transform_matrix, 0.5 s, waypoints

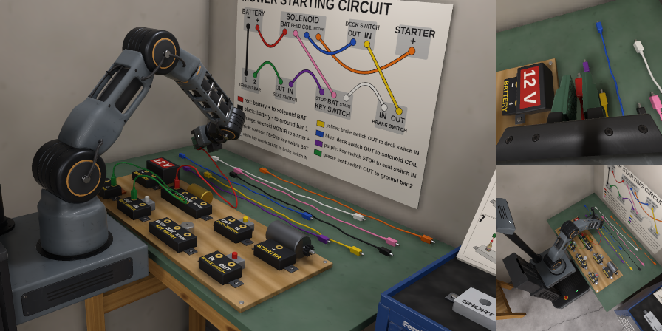R 547 221 973, 6 85 -52, 100 -6 1, 12. Base. Camera -314 -972 1448, 62 70 -35, 76 -65 4
matrix: 0.026 0.998 0.059 0.547 0.519 -0.064 0.852 0.221 0.854 0.008 -0.520 0.973; gripper: 0.012
base: 0.000 0.000 0.000

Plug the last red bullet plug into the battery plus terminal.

matrix: -0.307 0.932 -0.193 0.503 0.780 0.363 0.510 0.233 0.545 0.007 -0.838 1.022; gripper: 0.000
